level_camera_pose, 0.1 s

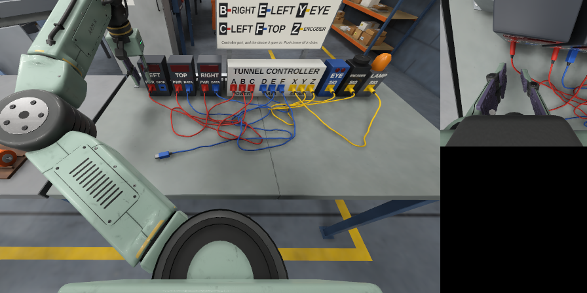R -286 302 563, -2 99 14, 99 0 12, 28. Base. Head 0 52. Camera 428, 0 78 62, 100 0 0
R429575391498599514599500512028 B500500500 E500500

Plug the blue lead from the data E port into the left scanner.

R433567379494599513591500542028
